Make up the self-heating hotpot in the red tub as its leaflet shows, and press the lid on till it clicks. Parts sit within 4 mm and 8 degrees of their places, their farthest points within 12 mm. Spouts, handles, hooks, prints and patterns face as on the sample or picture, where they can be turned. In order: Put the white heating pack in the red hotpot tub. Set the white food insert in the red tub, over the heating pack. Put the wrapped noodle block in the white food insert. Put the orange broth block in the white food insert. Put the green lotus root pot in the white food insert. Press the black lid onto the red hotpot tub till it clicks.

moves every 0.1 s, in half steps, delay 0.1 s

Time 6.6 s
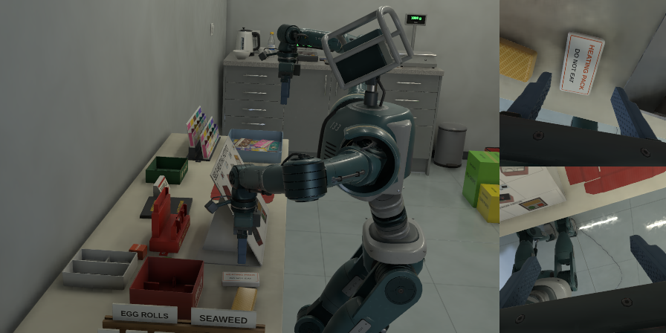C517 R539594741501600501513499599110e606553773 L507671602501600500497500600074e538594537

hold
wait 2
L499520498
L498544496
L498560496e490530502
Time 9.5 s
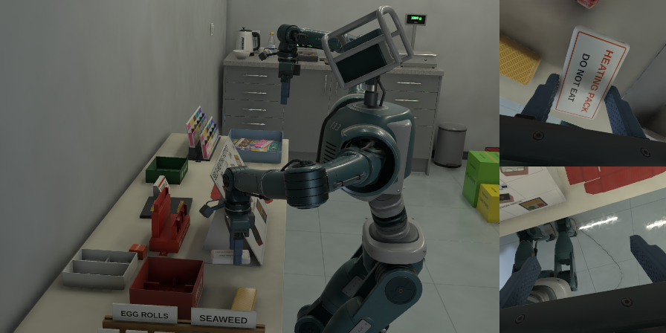C517 R539594741501600501513499599110e606553773 L502669599500600501476499597057e539596536

L444458477500434500500
L444474477498436501500
L444484477498436501500
L447492480500438500500
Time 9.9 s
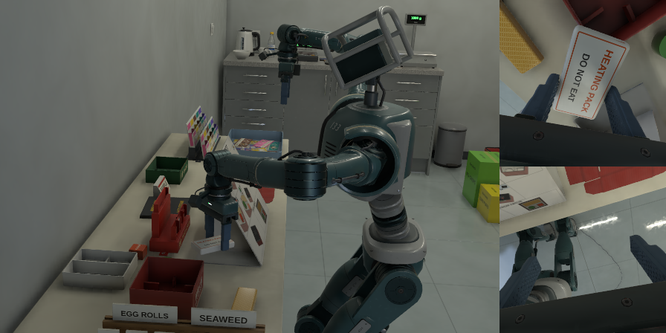C517 R539594741501600501513499599110e606553773 L488658594500600500429500571057e537592538

L447506480500436500500
L446520478500436500500e479498516
L451522480500444500500
L460518485500454500500
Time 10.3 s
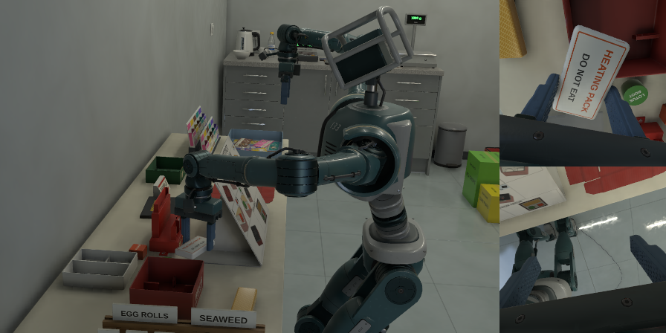C517 R539594741501600501513499599110e606553773 L476660590501600501405501530057e532592542

L474514490499468503500
L482508495499480503500
L492504497500490500500
L497500497
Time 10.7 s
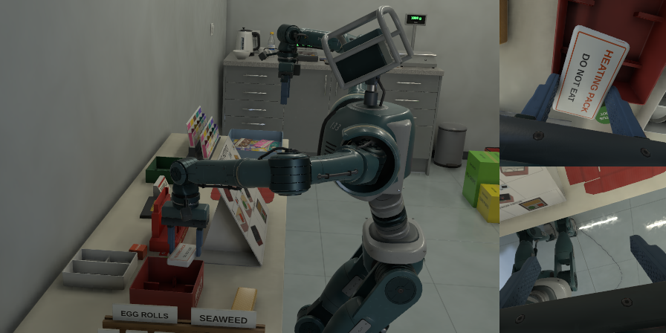C517 R539594741501600501513499599110e606553773 L471663588500600500400500509057e530593543

hold
hold
hold
hold
L489504485500496500500
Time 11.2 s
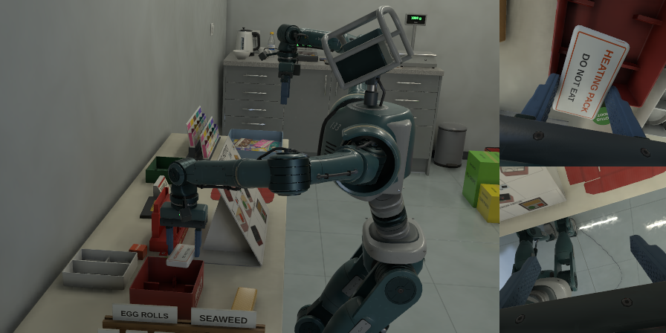C517 R539594741501600501513499599110e606553773 L471663587500600501400500508057e530593543

L476514471500492500500
L467534462500490500500
L467550460500490500500
L476556471500492500500
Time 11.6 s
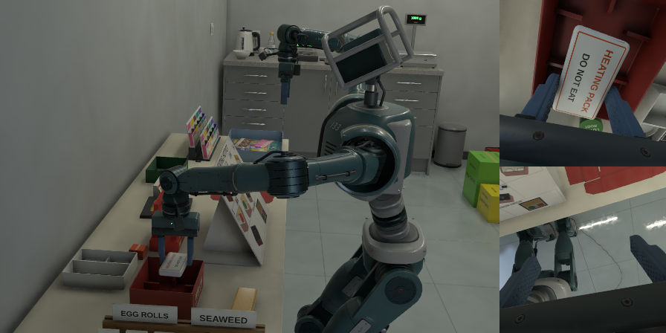C517 R539594741501600501513499599110e606553773 L464670580501600501400501501057e528596544

L487552486
L495542494501498502500
L499536498
L500536500e491506509
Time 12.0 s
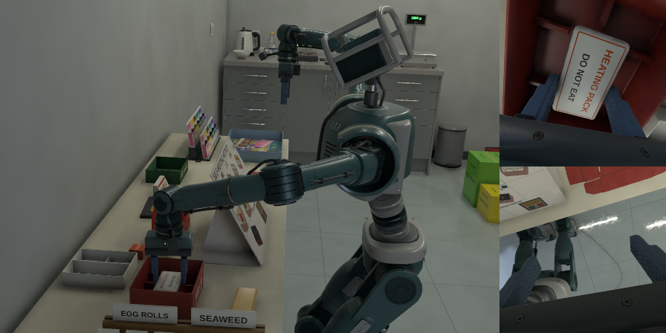C517 R539594741501600501513499599110e606553773 L463680578500600502400500499057e527600546

L500538500e489508509
L500530500
L500524500
L500512500
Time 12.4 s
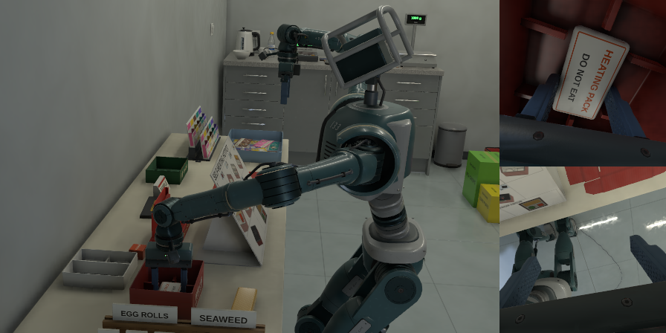C517 R539594741501600501513499599110e606552773 L463687578500600502400500499057e525602547

hold
L502502499499500498500
hold
L502502499499500498511
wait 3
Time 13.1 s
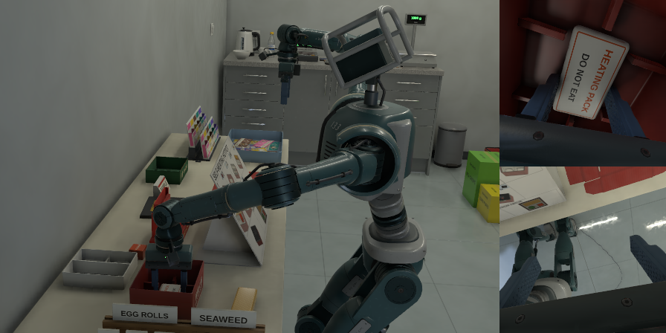C517 R539594741501600501513499599110e606552773 L463687578500600501400500499056e525602547

hold
hold
hold
hold
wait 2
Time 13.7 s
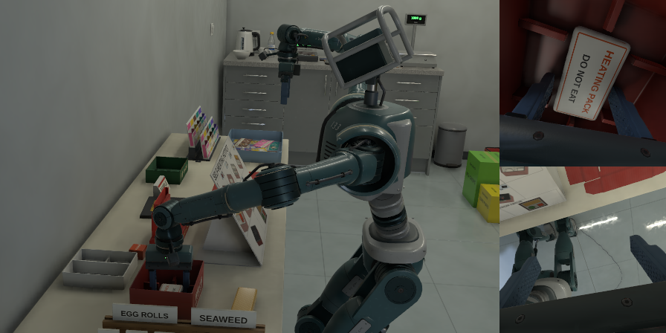C517 R539594741501600501513499599110e606552773 L463687578501600501400501499067e525602547

L498482501
L498460501
L500440500
L500426500
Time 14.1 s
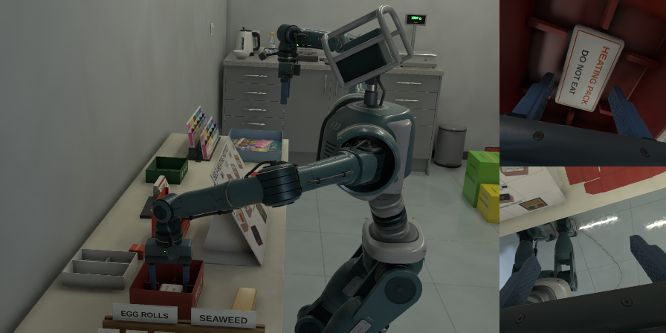C517 R539594741501600501513499599110e606552773 L463682578501600501400501499067e525600547

L500414496500496500500
L500412491500490500500
L500428476500476500500
L500452461500462500461
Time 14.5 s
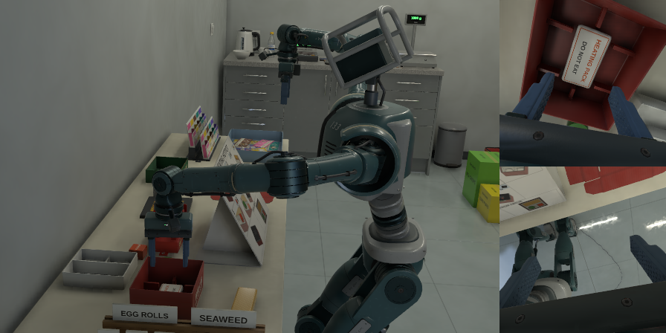C517 R539594741501600501513499599110e606552773 L463662576500600501401500490067e530594543

L499474445500446500500e520486486
L501488434500436500500e521494484
L501494429500432500500e521500484
L500498428500430500500
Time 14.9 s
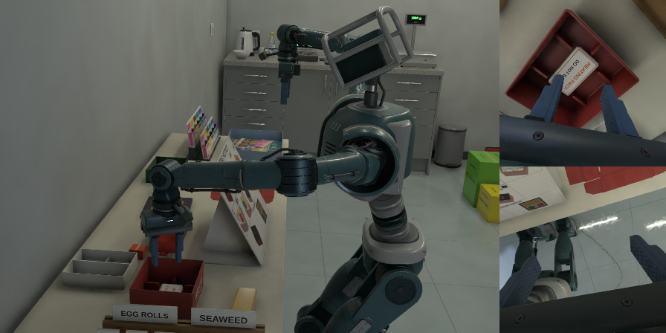C517 R539594741501600501513499599110e606553773 L463658564500600502412500453041e533592540

L500498428499430498500
L501498429499430498500
L501500429498432501500
L502502427498430501500
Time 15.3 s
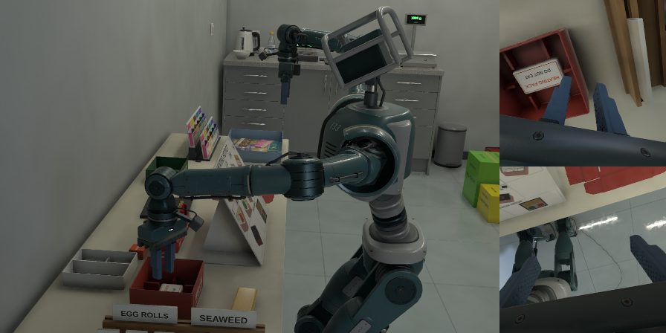C517 R539594741501600501513499599110e606553773 L463657548500600501448501414028e537593538

L501504429499430498500
L500506432499432498500
L500506438498440501500
L502504446498448501500
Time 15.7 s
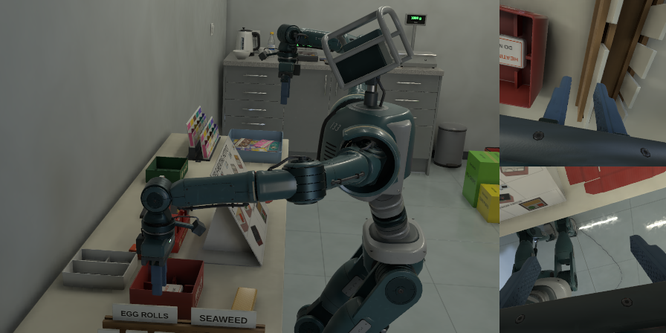C517 R539594741501600501513499599110e606553773 L463659532500600501503501400028e538595537

L500502461500462500500
L500502476500478500500
L499500489500490500500
hold
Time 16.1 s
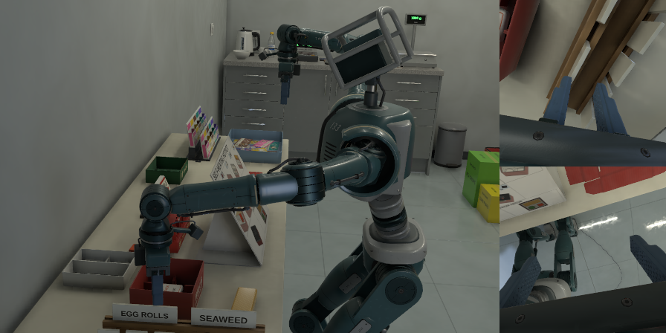C517 R539594741501600501513499599110e606553773 L463659525500600501523501403028e537596537

hold
hold
B501498497
B505493489
B512485477
